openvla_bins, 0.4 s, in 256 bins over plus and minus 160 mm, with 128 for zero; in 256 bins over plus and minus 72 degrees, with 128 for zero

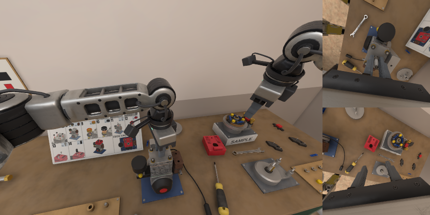R 300 4 401, 6 63 77, 71 -58 41, 53. L -3 141 403, -1 83 55, -36 -52 78, 15. Base. Camera 542, 0 -83 -55

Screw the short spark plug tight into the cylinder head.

128 128 128 128 128 128 123 128 128 128 128 202 177 16 128 128 128
